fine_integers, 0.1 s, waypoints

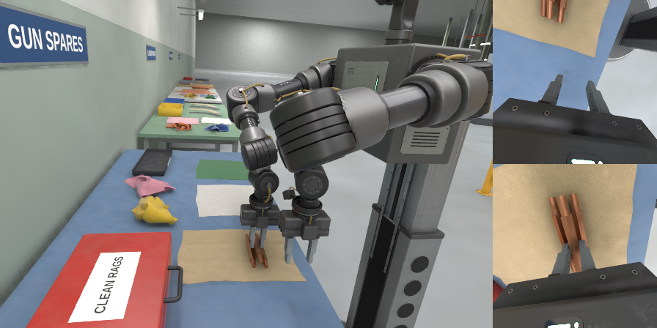R 386 20 836, 0 0 -100, -100 4 0, 18. L 321 192 906, 0 0 -100, -100 3 0, 45. Base. Camera 587 791 1351, -18 -93 -32, -98 17 7
38624,2041,83631,21802,-22601,37,1825,32109,19196,90618,21818,-22528,9,4524,0,0,0

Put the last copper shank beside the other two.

38720,2107,83217,21754,-22653,45,949,32102,19125,90638,21775,-22672,-25,4524,40,0,4
